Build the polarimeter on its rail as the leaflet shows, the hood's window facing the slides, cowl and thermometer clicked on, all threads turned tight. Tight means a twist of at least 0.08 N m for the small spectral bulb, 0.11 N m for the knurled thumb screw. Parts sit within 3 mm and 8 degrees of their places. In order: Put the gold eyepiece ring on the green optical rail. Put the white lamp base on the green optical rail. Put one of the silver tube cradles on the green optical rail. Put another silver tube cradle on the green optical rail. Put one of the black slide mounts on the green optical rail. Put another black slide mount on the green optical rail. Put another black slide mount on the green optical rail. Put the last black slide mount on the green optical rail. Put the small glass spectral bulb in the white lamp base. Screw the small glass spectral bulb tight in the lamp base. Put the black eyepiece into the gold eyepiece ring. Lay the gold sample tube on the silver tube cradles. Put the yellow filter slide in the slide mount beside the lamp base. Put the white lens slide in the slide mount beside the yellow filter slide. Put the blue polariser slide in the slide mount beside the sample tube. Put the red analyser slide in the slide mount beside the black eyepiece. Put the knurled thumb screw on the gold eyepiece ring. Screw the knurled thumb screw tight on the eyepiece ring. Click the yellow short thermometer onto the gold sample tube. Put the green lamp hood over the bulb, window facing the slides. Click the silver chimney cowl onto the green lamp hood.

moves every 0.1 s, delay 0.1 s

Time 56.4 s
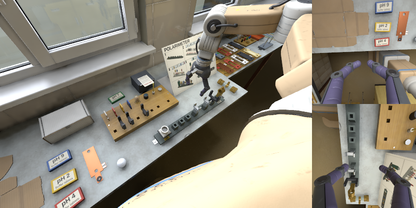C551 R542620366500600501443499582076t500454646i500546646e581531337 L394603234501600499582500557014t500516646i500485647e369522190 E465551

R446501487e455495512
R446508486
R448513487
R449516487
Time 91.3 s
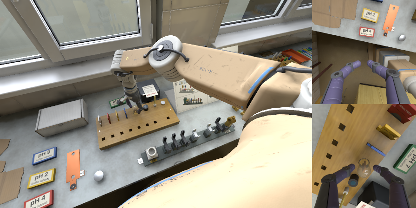C551 R471649357500600500423500564039t500472646i500528647e510553325 L394603234501600499582500557014t500516646i500485647e370522190 E465551

Rt500505500i500495500
Rt500505500i500495500
Rt500505500i500495500
Rt500505500i500495500
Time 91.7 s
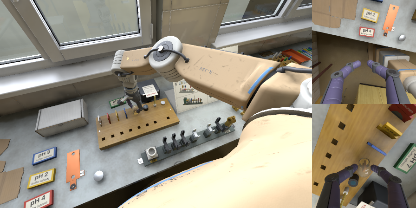C551 R471649357500600500423500564029t500478646i500523647e510554325 L394603234501600499582500557014t500516646i500485647e370522190 E465551

Rt500504498i500494498
Rt500507497i500488496
Rt500511496i500483494
R502493498
R502487498
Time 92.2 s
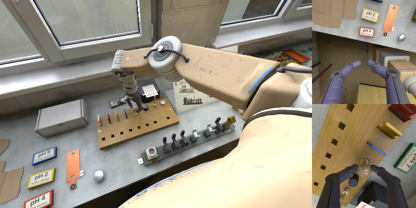C551 R471648357500600500423500564027t500479646i500522646e510553325 L394603234501600499582500557014t500516646i500485647e370522190 E465551

R503478498500498500500
R504471498500493500500
R505468493500478500500e512469511
R507470487500462500500
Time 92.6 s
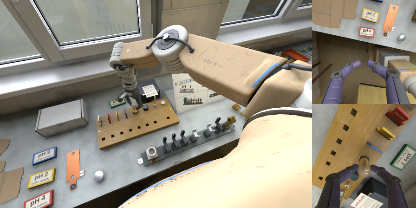C551 R471638356500600501415500552027t500479646i500522646e514543330 L394603234501600499582500557014t500516646i500485647e370522190 E465551

R511476478499451500500
R514484470499447500500
R516490465499445500500
R516492464499446500500
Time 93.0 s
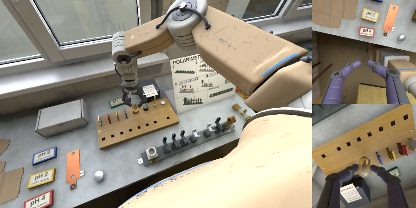C551 R475631346500600500401500490027t500479646i500522646e522531334 L394603234501600499582500557014t500516646i500485647e370522190 E465551

R516492463500446499500
R515492462500445499500
R515492463499446499500
R515492464499446500500
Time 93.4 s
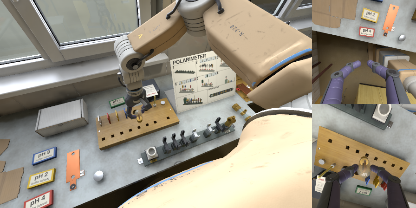C551 R481628329500600501446500416027t500479646i500522646e525524334 L394603234501600499582500557014t500516646i500485647e370522190 E465551

R515492466499445500500
R515492466499445500500e499492497
R515493467500446499500e497495497
R514493467500446500500e495492495
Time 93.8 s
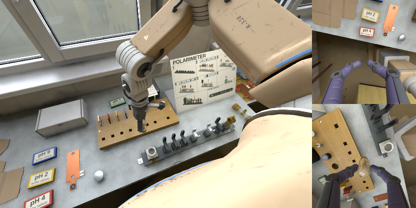C551 R487625315500600500523500403027t500479646i500522646e524519333 L394603234501600499582500557014t500516646i500485647e369522190 E465551

R514492467500446500500
R514492467500447500500
R513495470499450499500
R511498474499452499500
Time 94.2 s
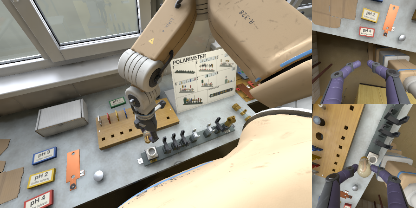C551 R492622301500600500585500447027t500479646i500522646e520515330 L394603234501600499582500557014t500516646i500485647e369522190 E465551

R507505484500464500500e489501494
R505511491500475500500
R503513496499488500500
R502511499499496500500
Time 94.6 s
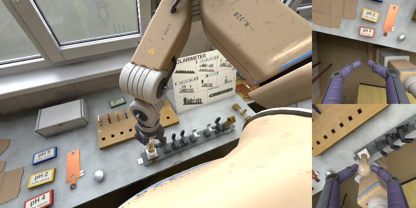C551 R494625297500600500598500482027t500479646i500522646e516518328 L394603234501600499582500557014t500516646i500485647e370522190 E465551

hold
hold
R501499499
hold
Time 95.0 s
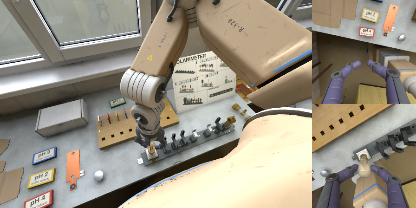C551 R494628297500600500599499484027t500479646i500522646e516519328 L394603234501600499582500557014t500516646i500485647e369522190 E465551

hold
hold
R500499501
R499499501
hold
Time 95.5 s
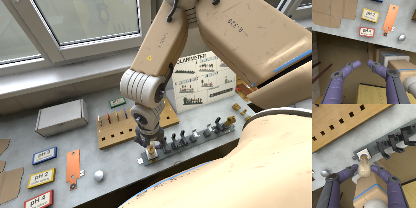C551 R494628297500600500599499483027t500479646i500522646e516519328 L394603234501600499582500557014t500516646i500485647e369522190 E465551

hold
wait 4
R503501502501500500500
R504503503
R503505503
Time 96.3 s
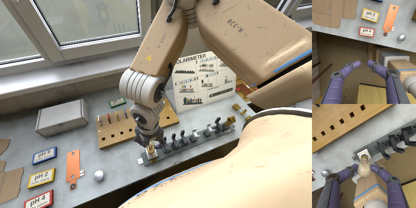C551 R494629298501600500599499483027t500479646i500522646e516520329 L394603234501600499582500557014t500516646i500485647e370522190 E465551

R502505501
R502506500
R501506499e500510503
hold
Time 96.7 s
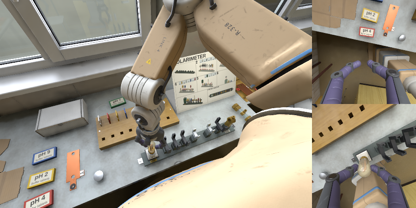C551 R494632298501600500599499483027t500479646i500522646e516523329 L394603234501600499582500557014t500516646i500485647e370522190 E465551

hold
R502500500
hold
R502500500500504500500t500512496i500480493
R501500500500522500500t500515495i500476491
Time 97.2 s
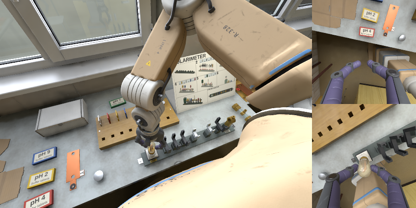C551 R494632298501600500598499481026t500479646i500522646e516524330 L394603234501600499582500557014t500516646i500485647e369522190 E465551

R501500500500543500500t500516494i500476490
R501500500500555501500
R502500501500556501500e504506503
R502500500500556500500
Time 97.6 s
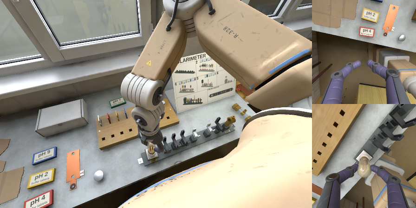C551 R494632298500600500572500430026t500479646i500522646e518526331 L394603234501600499582500557014t500516646i500485647e369522190 E465551

R501500500500557500500
R501500500500556501500
R501500501500556501500e503505503
R502500501500557501500
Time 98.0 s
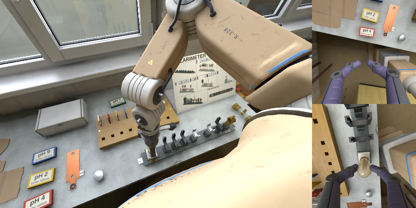C551 R494632298500600500488500401026t500479646i500522646e519528332 L394602234501600499582500557014t500516646i500485647e369522190 E465551

R501500500500556500500
R501500500499557500500e503506502
R501500500499556501500
R502500500500556501500
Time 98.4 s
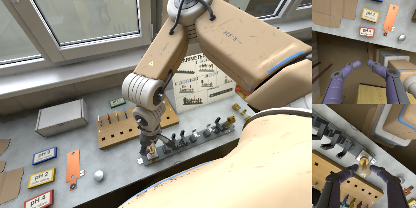C551 R494632298499600500420499440026t500479646i500522646e520530334 L394602234501600499582500557014t500516646i500485647e369522190 E465551

R502500500500557501500e501505501
R501500500500556500500
R501500500500551500500
R501500500500534501500
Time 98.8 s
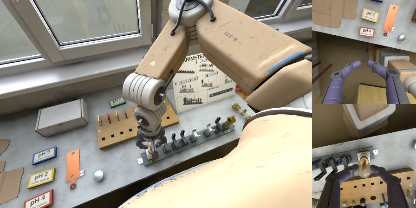C551 R494632298499600501400499506026t500479646i500522646e520532334 L394603234501600499582500557014t500516646i500485647e369522190 E465551

hold
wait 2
Rt500508497i500487496
Rt500501500i500499500
Rt500498500i500502500
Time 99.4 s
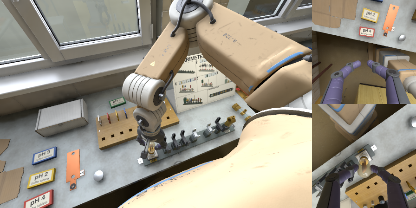C551 R494632298499600501404499526029t500478646i500523646e520533334 L394603234501600499582500557014t500516646i500485647e369522190 E465551

R502500501t500496500i500504500
Rt500496500i500504500
R501499500500500500500
R501499499t500498500
Rt500498500
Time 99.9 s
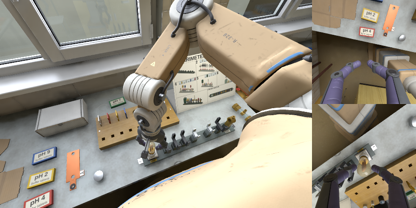C551 R494632298499600501404499526037t500474646i500527646e521533334 L394602234501600499582500557014t500516646i500485647e369522190 E465551

hold
hold
R502499500500487500500t500499500i500501500
R501499500500463500500e499494499
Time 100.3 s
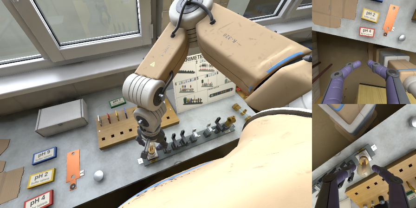C551 R494632298499600501402499520039t500472646i500527646e521533334 L394602234501600499582500557014t500516646i500485647e369522190 E465551

R501499499500445500500
R501498499500440500500
R501499499500440500500
R501499500501439500500e497495497
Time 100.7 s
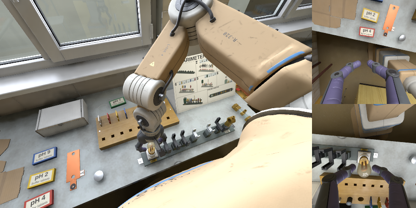C551 R494633298499600500426499432040t500472646i500528646e520531334 L394603234501600499582500557014t500516646i500485647e369522190 E465551

R502499500501439500500
R502498499500439499500
R502499499500439499500e496493497
R501499499500438500500
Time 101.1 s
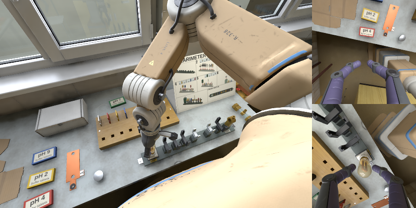C551 R494632298500600500495500400040t500472646i500528646e519528332 L394603234501600499582500557014t500516646i500485647e369522190 E465551

R501499499500439500500
R502499500500439500500
R502499500501438500500e496493496
R502499500501439500500
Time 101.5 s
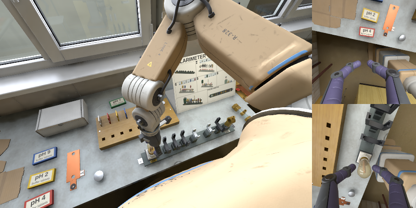C551 R494633298500600500574500433040t500472646i500528646e517526331 L394603234501600499582500557014t500516646i500485647e369522190 E465551

R501499499500438500500
R501498499500440500500e497494497
R502499500500439500500e500500500
R502499500500439500500
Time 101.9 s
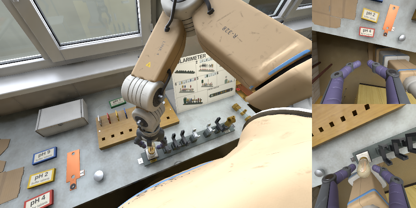C551 R494633298501600501599499516040t500472646i500528646e516525330 L394603234501600499582500557014t500516646i500485647e370522190 E465551

R501499500500439500500
R501499500501438500500
R501499500501439500500
R501499500500439500500e504504504
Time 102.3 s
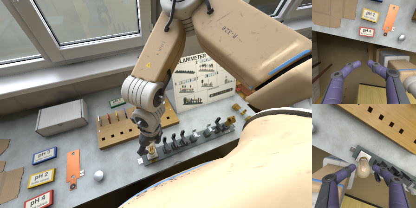C551 R494632298500600502551499586040t500472646i500528646e515524329 L394603234501600499582500557014t500516646i500485647e369522190 E465551

R501499500500438500500
R502499500500440500500
R501499500501452500500
R501499499500475500500
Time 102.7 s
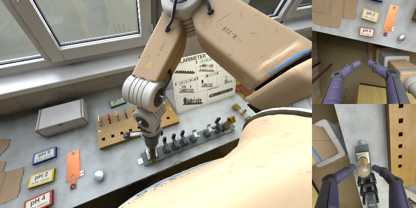C551 R494633298499600502467498594040t500472646i500528646e516524330 L394603234501600499582500557014t500516646i500485647e369522190 E465551

hold
hold
hold
Rt500505500i500495500
R501499498
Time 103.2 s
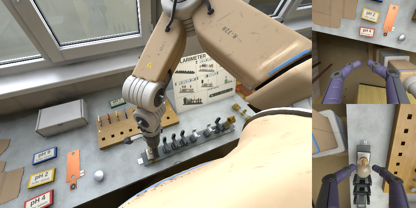C551 R494633298499600501465499594039t500472646i500528646e516524330 L394603234501600499582500557014t500516646i500485647e369522190 E465551

Rt500505500
Rt500505500i500495500
Rt500505500
R502499500500504500500t500502499i500497499
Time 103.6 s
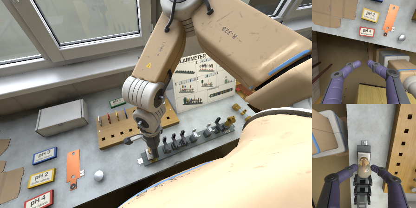C551 R494633298499600501465499594029t500478646i500523647e516524330 L394603234501600499582500557014t500516646i500485647e369522190 E465551

R502499500500524500500t500508497i500487496
R502499500500547500500t500514495i500478492
R501499500500558500500t500516494i500476491
R502499499500561501500t500517494
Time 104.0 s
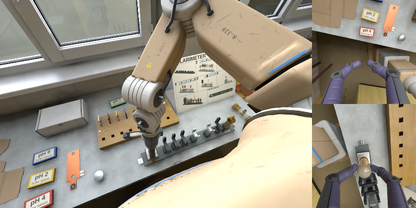C551 R494633298500600501519499598026t500478646i500521646e516526331 L394603234501600499582500557014t500516646i500485647e369522190 E465551

R502499499500562501500i500477491e502504502
R502499499500561500500
R501499499500561500500
R501499499500561500500
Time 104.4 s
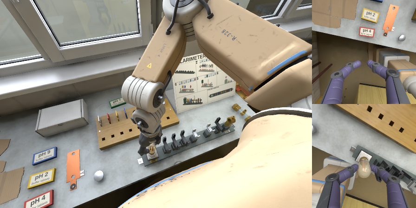C551 R494633298501600501588499547026t500479646i500521646e517529331 L394603234501600499582500557014t500516646i500485647e369522190 E465551

R501499500500562501500e504505503
R502499500500561501500
R502499499500562501500
R501499499500561500500
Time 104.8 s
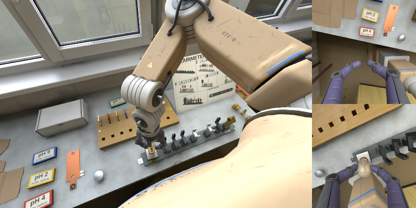C551 R494633298500600500592500460026t500479646i500521646e519531333 L394603234501600499582500557014t500516646i500485647e369522190 E465551

R501499499500561500500e502504502
R501499499500561501500
R501499499500562501500
R501499500499561501500e505504503
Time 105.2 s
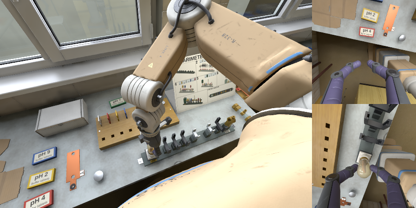C551 R494633298500600500537500407026t500479646i500521646e520533334 L394603234501600499582500557014t500516646i500485647e369522190 E465551

R501499500499562501500
R501499500500561500500
R501499499500561500500
R501499499500562500500e502504501 Le500501502
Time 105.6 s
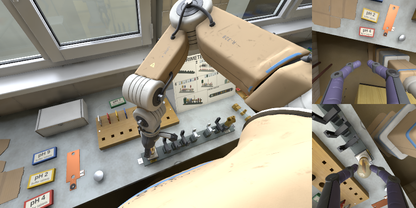C551 R494633298500600500451500413026t500479646i500521646e521536334 L394603234501600499582500557014t500516646i500485647e369522190 E465551

R501499500500561501500
R501499500500561501500
R502499500500562501500
R501499500499557501500e501503501
